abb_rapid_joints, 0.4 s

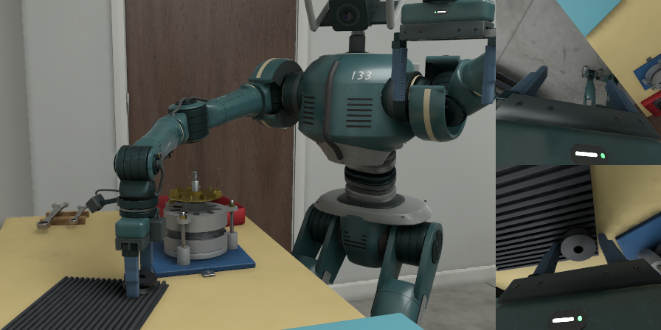R joints 80 5 -90 36 -95 81 88, 619 -96 22, 0 0 -100, -83 -55 0, 72. L joints 141 52 -123 83 -62 104 -154, 455 352 356, 0 0 -100, 0 -100 0, 110. Torso joints 356. Base. Camera 1206 612 381, -77 -61 -17, -62 78 1
T_ROB_R: MoveAbsJ [80.1,4.7,-90.4,36.0,-95.0,81.1,88.3], vmax, fine, tool0;
T_ROB_R: g_MoveTo 72.5;
T_ROB_L: MoveAbsJ [141.3,51.8,-122.7,83.1,-61.9,103.6,-154.2], vmax, fine, tool0;
T_ROB_L: g_MoveTo 110.0;
Set_torso [356.1];
Set_base [0.0,0.0,0.0];

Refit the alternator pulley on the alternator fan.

T_ROB_R: g_MoveTo 51.5;
Set_base [-0.1,0.1,0.0];
